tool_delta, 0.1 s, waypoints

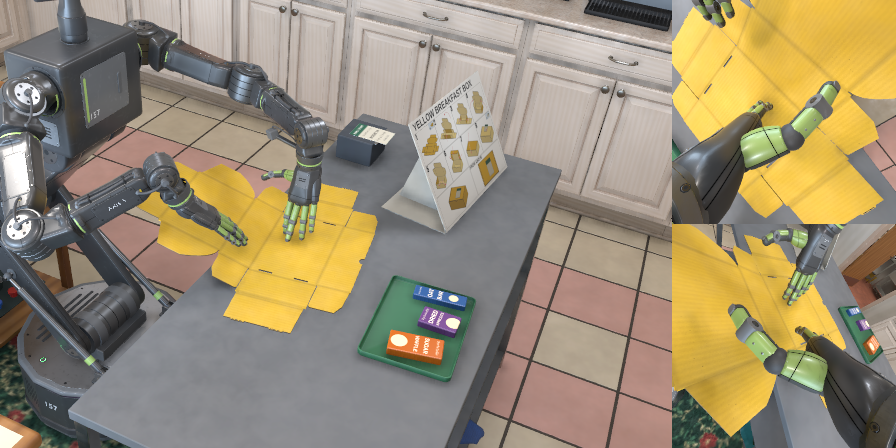R -227 1054 1367, -15 99 -4, 93 16 34, 90, tips 116 43 46, 27 143 97, 4 153 102, -18 145 97, -39 125 84. L 15 1069 1590, 26 78 56, 32 -62 72, 94, tips 116 -43 47, 27 -143 97, 11 -162 90, -18 -145 97, -38 -123 85. Base. Camera 1946, 5 58 81, 100 -8 0

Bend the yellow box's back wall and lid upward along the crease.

R508521504503500504501t500499501m500500500l500501499 L501499502500500500497t500500500i500500500m489507509 B500500500
